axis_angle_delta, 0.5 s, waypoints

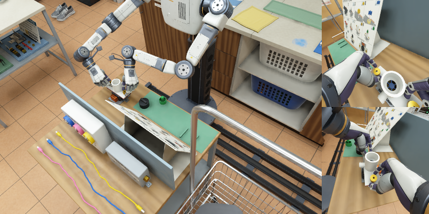R 564 -173 82, -37 21 -91, 48 88 1, 18, tips 15 24 124, 16 69 126, 7 43 74, -10 40 66, -22 39 60. L 559 -50 84, 39 -18 -90, -42 -91 0, 17, tips 15 -24 124, 16 -70 125, 6 -43 73, -10 -39 64, -22 -39 60. Base. Camera 1075 786 1146, -41 -45 -79, -65 75 -8

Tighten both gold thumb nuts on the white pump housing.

right position: -0.1 0.1 0.1; rotation: -0.64 -0.56 -0.53 0.3; gripper: 0.8; thumb: 0.0 0.6 0.0; index: 0.0 -0.7 0.0; middle: 0.0 0.0 0.0; ring: 0.0 -0.1 0.0; little: 0.0 0.0 0.0
left position: -0.1 0.1 0.0; rotation: 0.60 0.79 0.14 0.5; gripper: 1.2; thumb: -0.1 -0.4 0.0; index: -0.1 0.3 0.0; middle: 0.0 0.0 0.0; ring: 0.0 0.0 0.1; little: 0.0 0.0 0.0
base: 0.0 0.0 0.0
